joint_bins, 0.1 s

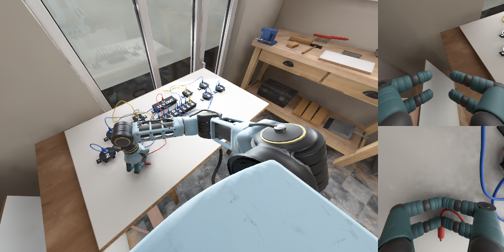R joints 51 18 -70 92 57 -94 115, 424 -17 12, -6 6 -100, 64 -76 -9, 0, tips 19 -4 108, 19 6 108, -19 6 106, -19 -6 106. L joints -27 43 33 136 46 -65 86, 459 394 181, 78 0 -62, -18 -96 -23, 26, tips 19 21 109, 19 -21 109, -19 -21 109, -19 21 109. Torso joints 693. Base. Head -40 52. Camera 110 -47 586, 47 -40 -79, -64 -77 0

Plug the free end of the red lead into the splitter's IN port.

129 128 130 131 130 125 129 0 128 128 128 128 127 127 128 128 127 128 128 127 128 128 128 128 128 128 128 60 128 128 128 128 128 128 128 128 128 128 128 128 128 128 128 128 128 128
